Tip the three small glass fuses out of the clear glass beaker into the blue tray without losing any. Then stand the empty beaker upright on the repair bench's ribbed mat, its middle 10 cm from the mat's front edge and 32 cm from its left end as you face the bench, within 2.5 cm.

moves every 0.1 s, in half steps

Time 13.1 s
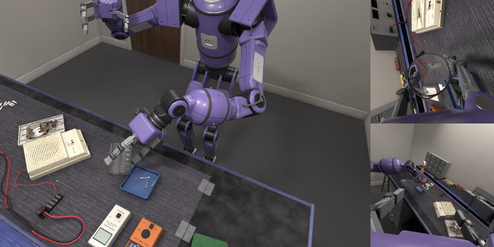C545 R431587456520526405404484475128e413634569 L454648355432562462536575556066e566637416

L481510532557452519500
L482510529555452520500
L482510529555452520500
L484510527553452518500e456524527
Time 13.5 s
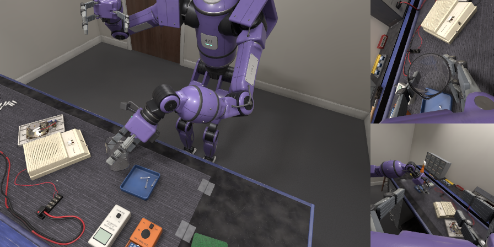C545 R431587456520526405404484475128e413634569 L449650363435568467494539592066e557641420

L486510522546456516500
L487510519539460514500
L491510516531466511500
L492514515524474509500
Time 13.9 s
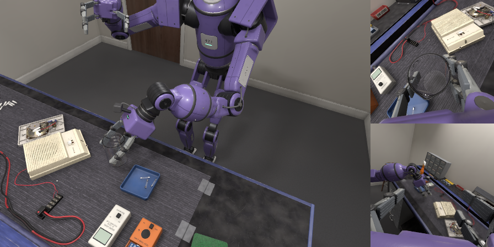C545 R431587456520526405404484475128e413634569 L447653367438572469462507592066e550646426

L495524510513486506500
L497532505505494503500
L499530503
L498520501
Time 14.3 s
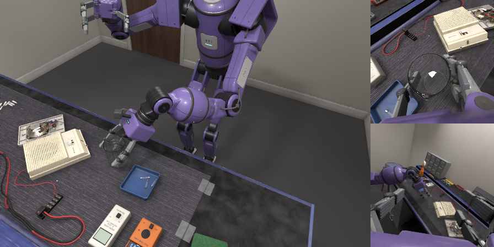C545 R431587456520526405404484475128e413634569 L446658369438572469455500589066e549649429

L500512500
L500504500500500500527
L502502499
hold
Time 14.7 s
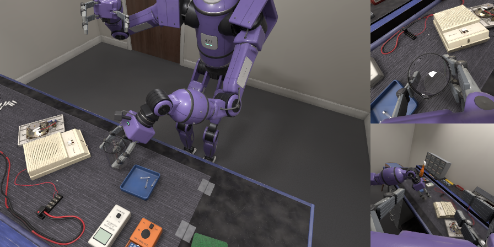C545 R431587456520526405404484475128e413634569 L445660369437572469455500590066e550649429

hold
hold
hold
hold
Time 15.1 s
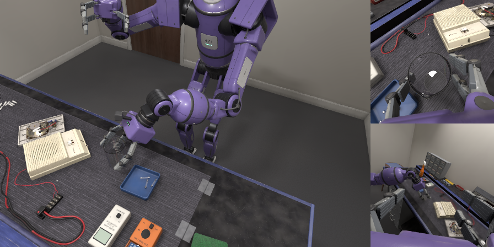C545 R431587456520526405404484475128e413634569 L446660369438572469455500590094e550649429

hold
L510486505
L523472511e511506501
L533456516
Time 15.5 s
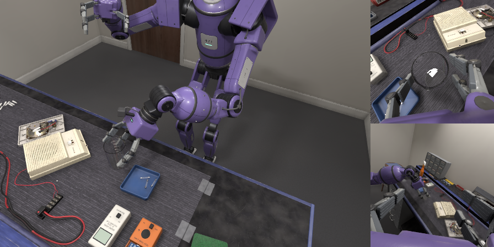C545 R431587456520526405404484475128e413634569 L448657370438572469455500589094e551650429

L539446521499500503507
L543434521496500508500
L543430521496500512516
L537430517494500513500e525508500
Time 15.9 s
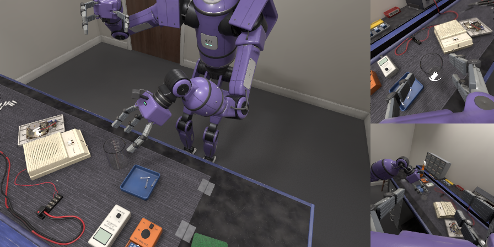C545 R431587456520526405404484475128e413635569 L459641375433566466455500589095e558651428

L530436515494500513518
L521450512497502509500
L513464506497502505500
L507482502
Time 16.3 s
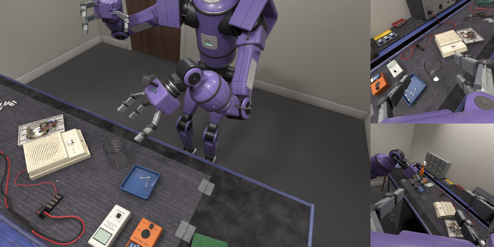C545 R431587456520526405404484475128e413635569 L463631377429561465456500590112e561652427

L503494501500500500500
L498498501
hold
hold
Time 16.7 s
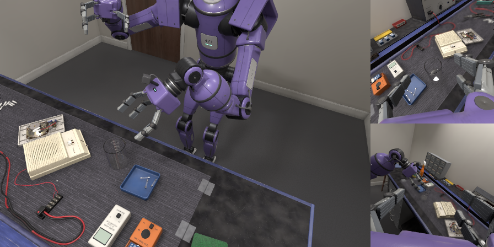C545 R431587456520526405404484475128e413634569 L463631377429561465456500590112e561651427

hold
hold
hold
hold
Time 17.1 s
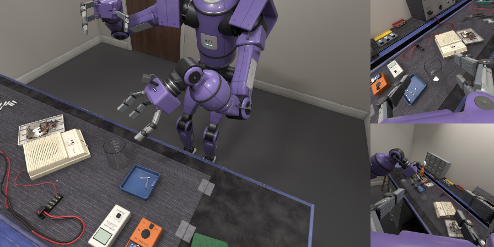C545 R431587456520526405404484475128e413634569 L463631377429561465456500590112e561651427

hold
hold
hold
hold
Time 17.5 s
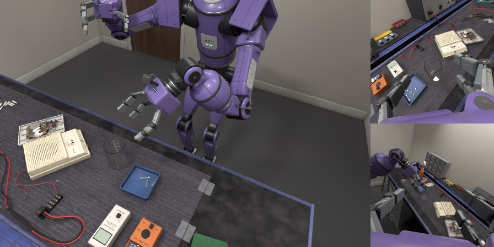C545 R431587456520526405404484475128e413634569 L463631377429561465456500590112e561651427

done
